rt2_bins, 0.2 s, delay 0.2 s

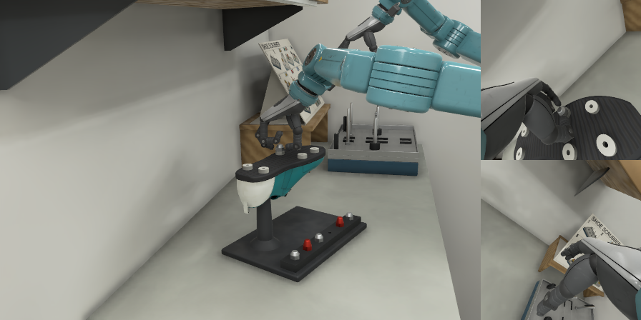R 532 -196 353, 0 0 -100, 100 0 0, 96, tips 15 -12 123, 21 106 124, 4 106 125. L 604 213 196, 0 0 -100, -99 -13 0, 14, tips 17 -26 107, 18 -67 108, 6 -44 74. Base. Camera 197 1125 470, 47 -84 -28, -88 -48 -5

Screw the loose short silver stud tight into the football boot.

0 128 128 128 128 128 128 0 128 128 128 128 128 128 128 128 128 128 127 128 128 128 181 217 128 128 128 128 128 128 128 128 128 128 128 128
